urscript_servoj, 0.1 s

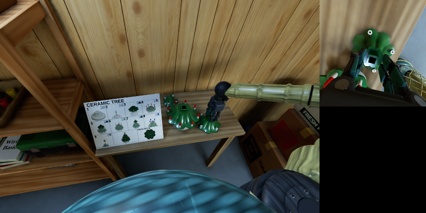R joints 91 82 62 112 79 65 -50, 553 -531 92, -1 0 -100, -99 14 1, 46. Torso joints 742. Base. Head -19 49. Camera 124 -27 847, 62 -21 -76, -32 -95 0
servoj([1.5801, 1.4367, 1.0852, 1.9633, 1.3807, 1.1389, -0.8667])
rq_move(151)
set_torso([0.742])
set_base([0.000, 0.000, 0.0000])
set_head([-0.3277, 0.8606])

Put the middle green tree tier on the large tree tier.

servoj([1.5724, 1.4297, 1.0748, 1.9562, 1.3727, 1.1176, -0.8626])
set_base([0.000, 0.000, 0.0002])
set_head([-0.3249, 0.8599])
